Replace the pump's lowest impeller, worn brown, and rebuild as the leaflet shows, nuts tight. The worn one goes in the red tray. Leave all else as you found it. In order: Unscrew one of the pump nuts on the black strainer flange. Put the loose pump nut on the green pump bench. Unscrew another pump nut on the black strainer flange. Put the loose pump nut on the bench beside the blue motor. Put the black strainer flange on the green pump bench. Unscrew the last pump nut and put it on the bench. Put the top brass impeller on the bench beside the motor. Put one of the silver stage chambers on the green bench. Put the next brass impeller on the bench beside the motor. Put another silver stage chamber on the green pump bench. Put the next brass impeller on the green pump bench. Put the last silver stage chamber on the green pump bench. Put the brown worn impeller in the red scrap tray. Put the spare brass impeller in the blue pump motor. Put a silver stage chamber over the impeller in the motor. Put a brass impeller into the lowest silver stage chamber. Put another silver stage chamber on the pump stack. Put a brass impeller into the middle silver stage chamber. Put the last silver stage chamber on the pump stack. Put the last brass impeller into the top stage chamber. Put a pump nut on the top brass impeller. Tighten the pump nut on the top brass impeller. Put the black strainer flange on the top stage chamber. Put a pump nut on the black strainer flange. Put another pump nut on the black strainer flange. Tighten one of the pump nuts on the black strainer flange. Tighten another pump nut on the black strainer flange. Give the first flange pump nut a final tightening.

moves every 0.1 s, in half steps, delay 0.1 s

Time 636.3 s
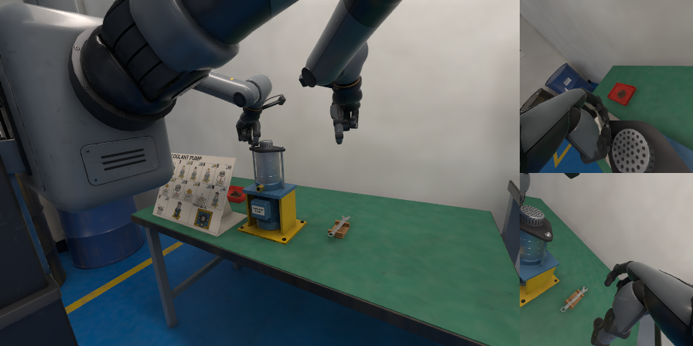C516 R552527414500600500539500592039t517508615i527584617m506543575r487540567e535457304 L490537468500600500546500411000t518465607i525441608m506455564r486458557e416464462

L499506502500540500500
L499506502500540500500
L501506503499538502500
L501506503499538502500
L501506503500540500500e465490507
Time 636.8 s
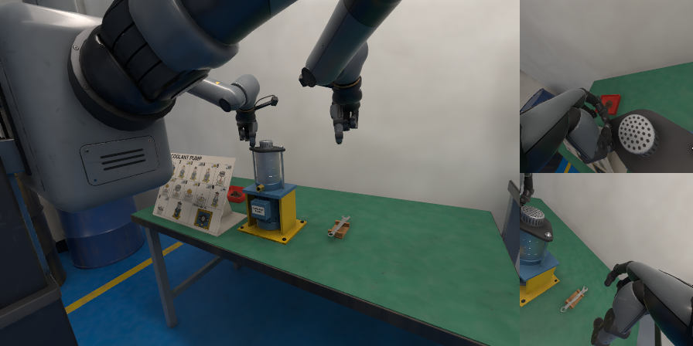C516 R552527414500600500539500592039t517508615i527584617m506543575r487540567e535457304 L490537468500600500512500401000t518465607i525441609m506455564r486458557e408463464

L501506503500540500500
L501506503500536500500
L501506503500524500500
L502502501500500500500
hold
